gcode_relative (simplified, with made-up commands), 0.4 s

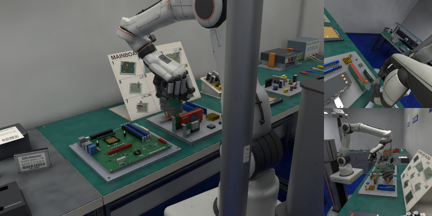R 485 -34 130, 5 -7 -100, -83 -56 0, 16, tips 24 40 155, 24 93 157, 9 63 91, -14 60 82, -31 59 74. Base. Camera -427 494 534, 82 -43 -38, -48 -88 -4

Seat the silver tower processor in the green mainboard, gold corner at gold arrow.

G91 G1 X24.8 Y90.0 Z-8.7 A-0.7 B-0.5 C-12.2 S1.1
